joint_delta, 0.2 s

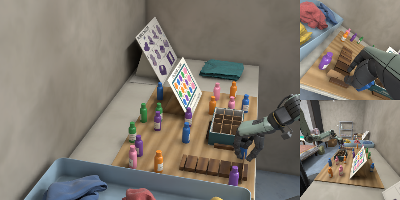R joints -17 1 106 -37 -86 60, 559 25 93, 7 -6 -100, 68 -72 9, 5, tips 19 39 148, 21 73 150, 8 52 90, -13 48 79. Torso joints 718. Base. Camera 1314 936 908, -35 -82 -46, -92 39 0

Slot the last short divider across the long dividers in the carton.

R500502497499500502501t500500500i500500500m500500500r500500499 B500500500
